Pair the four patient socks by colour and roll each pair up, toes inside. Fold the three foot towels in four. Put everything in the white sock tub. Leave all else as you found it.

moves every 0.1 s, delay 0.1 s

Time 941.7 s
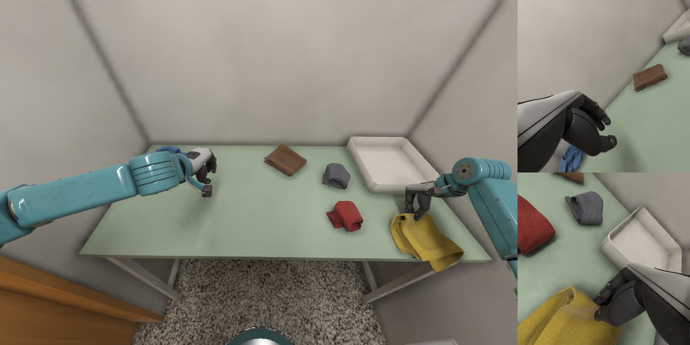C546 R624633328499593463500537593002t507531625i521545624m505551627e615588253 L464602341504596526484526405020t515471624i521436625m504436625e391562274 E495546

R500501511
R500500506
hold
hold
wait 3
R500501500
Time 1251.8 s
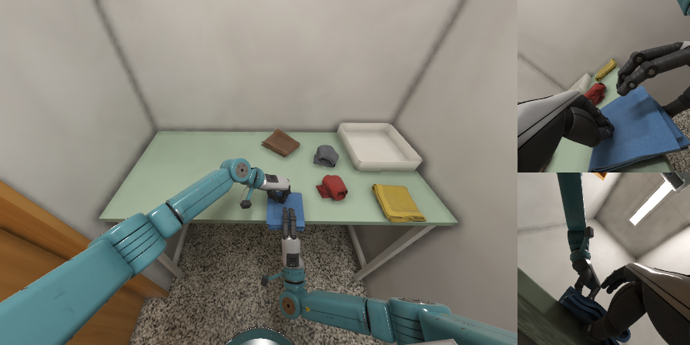C546 R518633327500505600500400505070t515504624i521589626m504589625e572611259 L516635347521598505406521475000t515456623i521452625m507452624e439585285 E495546

R500502501t500505500i500496500m500495500
R500502500t500504500i500496500m500495500
R500502500t500504500i500495500m500495500
R500502500t500504500i500495500m500495500
R500502500t500504500i500495500m500495500
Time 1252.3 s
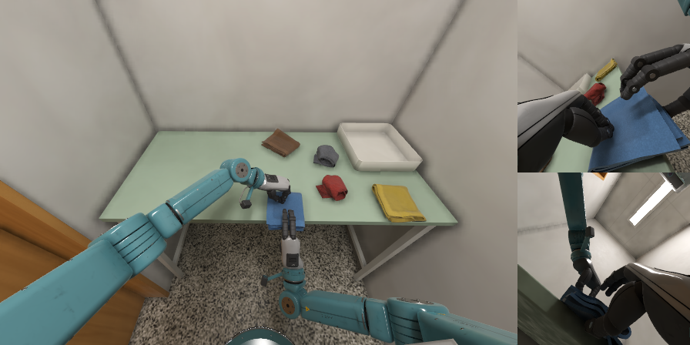C546 R518634327500505600500400505056t515511624i521582626m504581625e571612259 L516635347521598505406521475000t515456623i521452625m507452624e439585285 E495546

R500502500t500504500i500495500m500495500
R500502500499500500500t500504500i500495500m500495500
Rt500504500i500495500m500495500
R500502500t500504500i500494500m500495500
Rt500504500i500494500m500495500
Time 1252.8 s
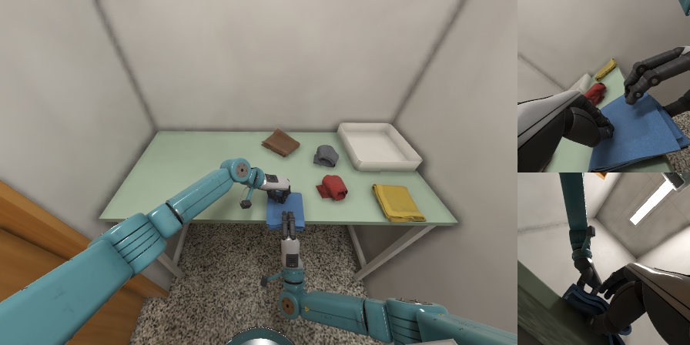C546 R518635327500506600500400506042t515517624i521575626m504573625e571612259 L516635347521598505406521475000t515456623i521452625m507452624e439585285 E495546

R500502500t500504500i500494500m500495500
Rt500505500i500494500m500495500
R500502500t500505500i500494500m500495500
Rt500505500i500494500m500495500
R500502500t500505500i500494500m500494500
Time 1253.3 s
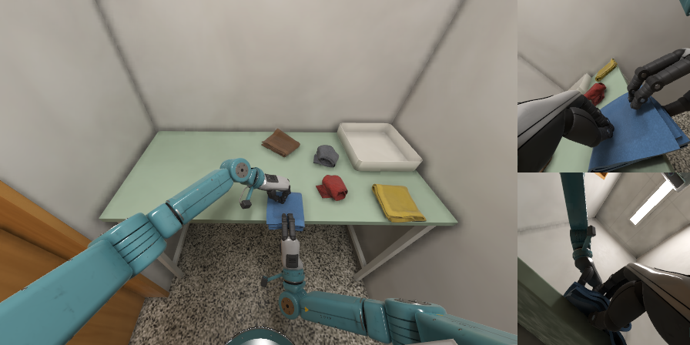C546 R518636327500506600500400506027t515523624i521565626m504565626e570612258 L516635347521598505406521475000t515456623i521452625m507452624e439585285 E495546

R500502501t500505500i500494500m500494500
R500502501t500505500i500494500m500494500
R500501500499501500500t500506500i500494500m500494500
R500501500t500506500i500493500m500494500
R500502500t500507499i500492499m500494499
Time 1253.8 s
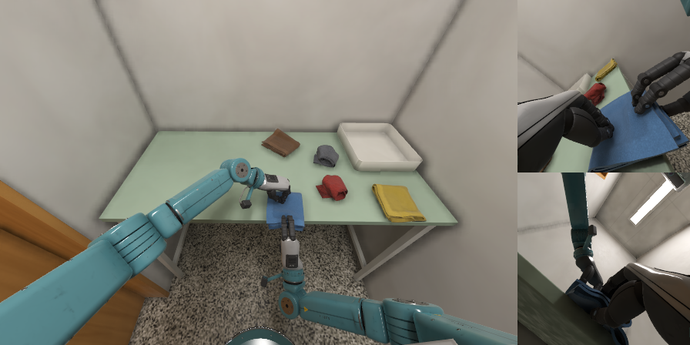C546 R518637327501506600500400506013t515529625i521557626m504557626e569612258 L516635347521598505406521475000t515456623i521452625m507452624e439585285 E495546

R500502500t500508499i500491498m500493499
R500502500t500504499m500493499
R500502500t500506499i500495499m500495499
R500502500t501519495i499488496m501494497
Rt503531489i497481491m501491494
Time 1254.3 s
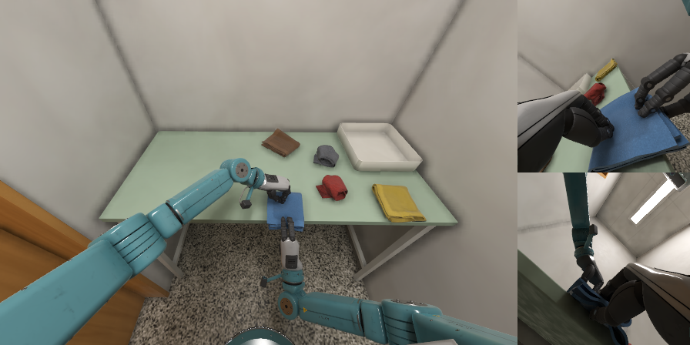C546 R518638327501507600500400507009t515527626i522552626m503552627e569612258 L516635347521598505406521475000t515456623i521452625m507452624e439585285 E495546

Rt504539483i496475487m501488492
Ri495476488
hold
hold
Rt504537484m504488494
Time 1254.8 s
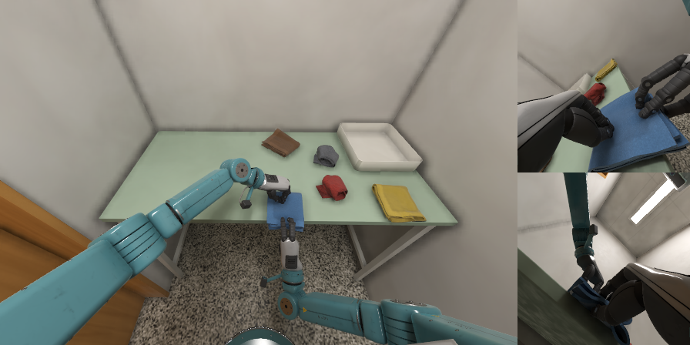C546 R518638327501507600500400507005t516531625i522551626m501551626e568612258 L516635347521598505406521475000t515456623i521452625m507452624e439585285 E495546

Ri496475487
Rm502487493
hold
hold
Rt504538484
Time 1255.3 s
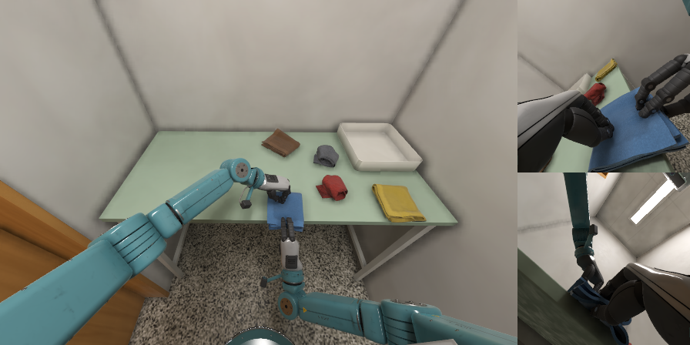C546 R518638327501507600500400507005t516531625i521551626m503551626e568612258 L516635347521598505406522475000t515456623i521452625m507452624e439585285 E495546

R500500501 L500499500
R500497502497500500500 L499495500
R500493503495500500500 L498489499500499500500
R500489504492499500500t504538483 L497483499500497500500
R500486507490499500500 L495479498500496500500
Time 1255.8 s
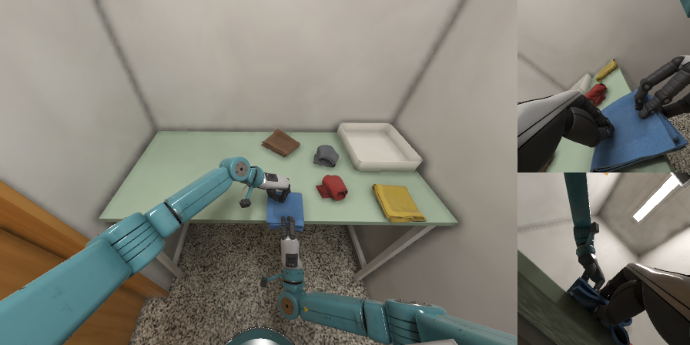C546 R518637328501511599500401511005t515531625i521551626m502551626e571612258 L516633346521598506406521475000t515456623i521452625m507452624e437585286 E495546

R500484509488500500500 L492478498500494499500
R500483509487500500500 L488479497500493499500
R500483510487499500500 L484481497501492498500i497519489m498508495
R500484512487499500500 L480483497501492498500
R500486513488499500500 L476486497501491498500t504476488i498516491m498506496
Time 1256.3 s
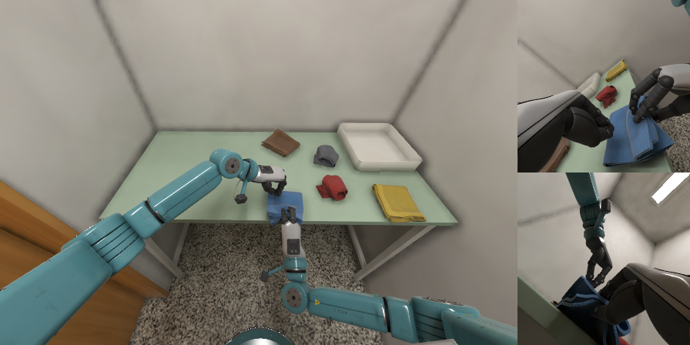C546 R518630332500532595500405532005t516531625i521551626m502550626e582609259 L511622345521597509409523464000t515456623i521452625m506452624e427585285 E495546

R500486513488500500500e511492509 L472487497501489498500t503485493i498511495m499503498
R501487513488500500500 L470487497501488497500t502494497i499506498m499500500
R501487513488499500500 L468488497501488497500t501502500i500501500m500498501
R501486513488499500500 L467489497502488498500t500504500i499500500m500498501
R501485514487500500500 L467490497502488498500
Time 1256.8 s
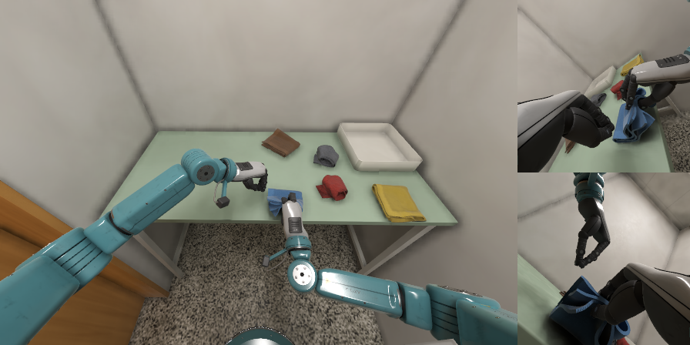C546 R519623339499553585499415553004t516531625i521551626m502550625e588605263 L496614344523596515419528448000t514456622i522450626m503451624e413588278 E495546

R501485513487500500500 L469490497502488497500
R502485512487500500500 L470491497502488497500
R503483512486500500500 L472491497503488497500
R503481511485500500500 L473492497503488497500t501499500
R505478511484500500500 L473492496504487497500
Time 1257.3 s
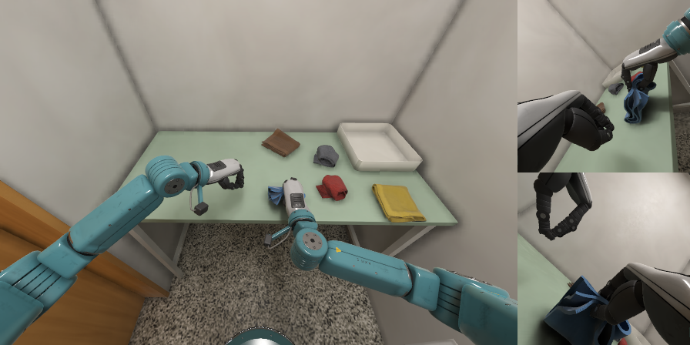C546 R519616345499571570499430571004t516531626i521551626m502549625e590601268 L480609342524594525434534433000t513459622i522450625m503450625e401590268 E495546

R508476512484501500500e502484524 L472492496504485497500m500501500
R510475512483501500500 L472493495505485497500
R512475511483500500500 L473494496506486497500i500501500
R513476509484500500500 L476494496506487497500t501499500
R515478507486500500500 L479495496505488497500
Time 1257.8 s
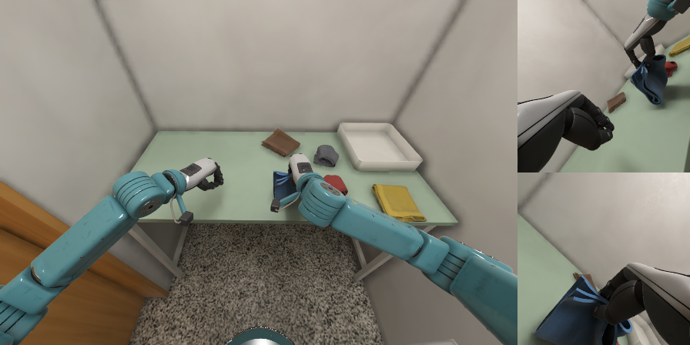C547 R525604347500588547499453588004t516530626i521550626m502549625e592593277 L467605338521590538455544422000t513459623i522449626m503450625e395595253 E495546

R516480505489500500500 L484496497503491498500i500502499
R516483503491500500500 L487497498503494499500t501498500m501501499
R518486502493500500500 L490498498502496500500
R520487501495500500500 L493498498501497500500
R522488499496500500500 L494499498501497499500m500501500
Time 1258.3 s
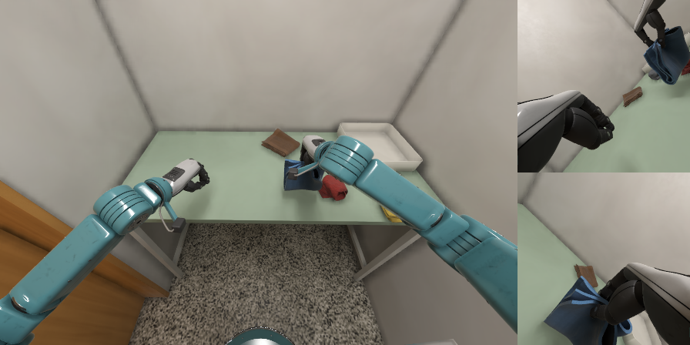C547 R533594349500596529499471596004t516530626i521550626m502549624e595585283 L458603337518586547468550420000t514458623i522450625m504450625e394597245 E495546

R524489498496501500500e519486496 L494499499501497499500
R527489497496501500500e521485493 L495499499501498500500
R529490496497500500500 L496499499501498500500
R531492494497500500500 L497499499501498500500
R532493493 L497499499
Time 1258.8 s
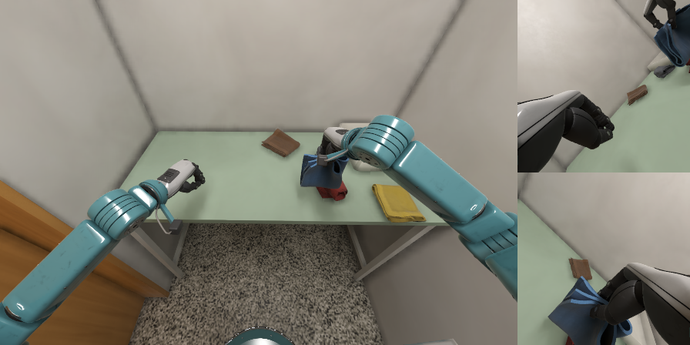C546 R545589350500597523499477597004t516530626i521550626m502549624e604579282 L454602339516585549473552419000t514458623i522450625m504450625e393598245 E495546

R532494493498500500500
R529495493 L498500499
R522497493 L499500499500499500500
R515499495 Li499502499
R508500498
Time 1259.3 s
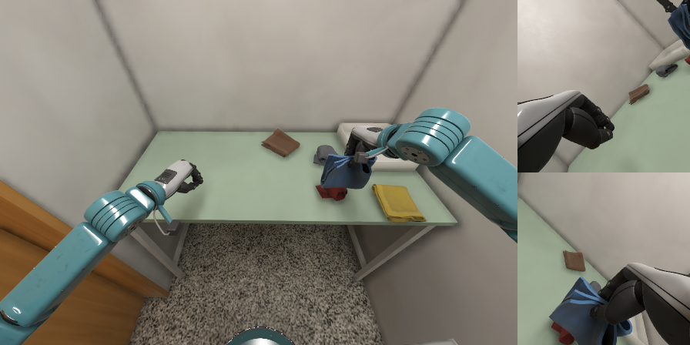C546 R560586347500598521499479598004t516530626i521550626m502549624e616572273 L453602338516585550474552419000t514458623i522450625m504450625e392598244 E495546

hold
hold
hold
hold
hold
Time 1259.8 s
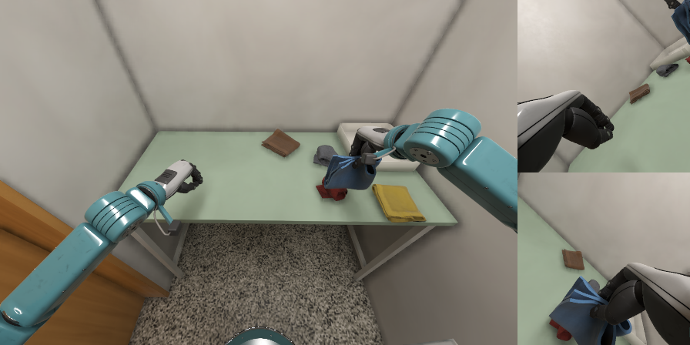C546 R562586346500598521499479598004t516530626i521550626m502549624e617571271 L453602338515585550474552419000t514458623i522450625m504450625e393598244 E495546

hold
hold
hold
hold
hold
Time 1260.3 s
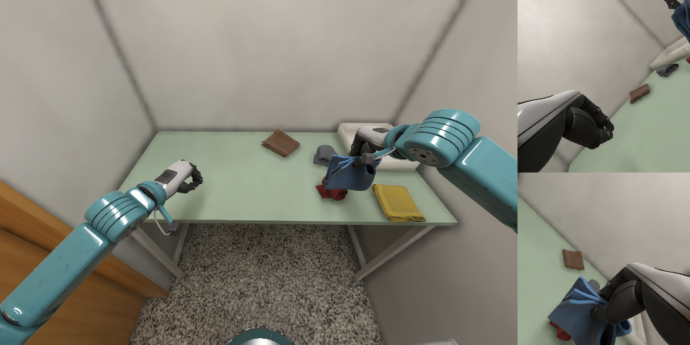C546 R562586346500598521499479598004t516530626i521550626m502549624e617571271 L453602338515585550474552419000t514458623i522450625m504450625e393598244 E495546

hold
hold
hold
hold
Li500502500
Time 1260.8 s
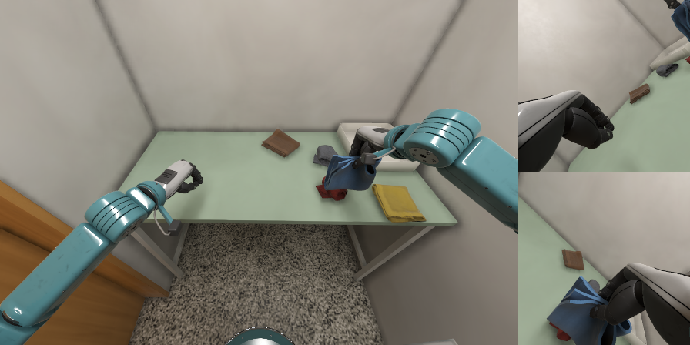C546 R562586346500598521499479598004t516530626i521550626m502549624e617571271 L453602338515585550474552419000t514458623i522450625m504450625e393598244 E495546

hold
hold
hold
Li499502499
hold
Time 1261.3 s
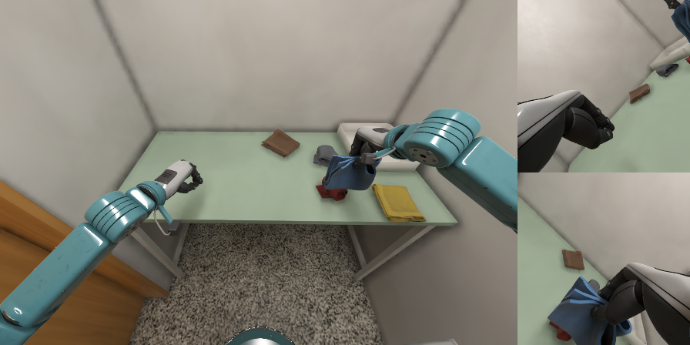C546 R562586346500598521499479598004t516530626i521550626m502549624e617571271 L453602338515585550474552419000t514458623i522450626m504450625e393598244 E495546

hold
hold
hold
hold
hold
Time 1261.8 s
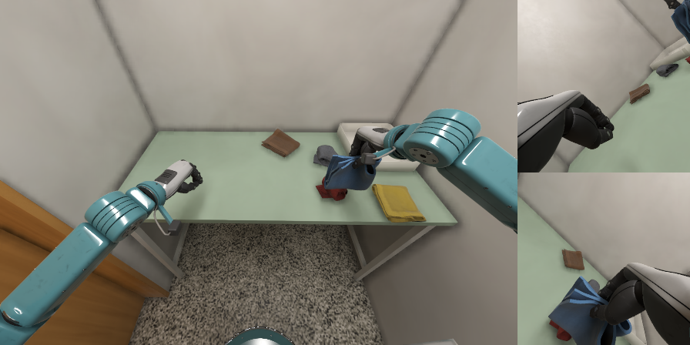C546 R562586346500598521499479598004t516530626i521550626m502549624e617571271 L453602338515585550474552419000t514458623i521450625m504450625e393598244 E495546

hold
hold
hold
hold
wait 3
R505500498
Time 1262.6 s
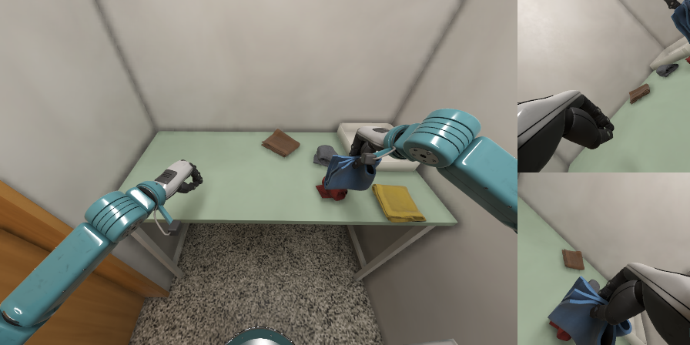C546 R562586346500598521499479598004t516530626i521550626m502549624e617571271 L453602338515585550474552419000t514458623i521450625m504450625e393598244 E495546

R512500495499500500500
R520500492
R526500490499501500500
R531501488498502500500
R533501488
